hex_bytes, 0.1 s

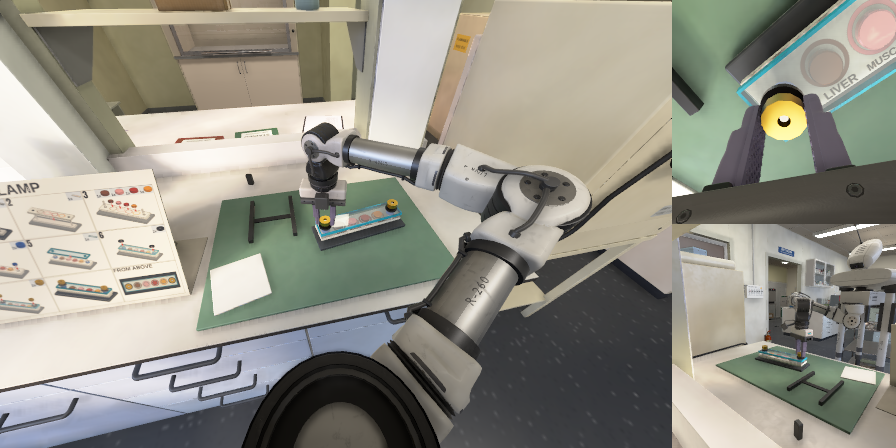R -30 437 445, 0 100 0, 100 0 -9, 30. Base. Head 3 46. Camera 518, 0 71 70, 100 0 0

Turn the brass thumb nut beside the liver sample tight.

8008008007FF800ADACFE800800800800800
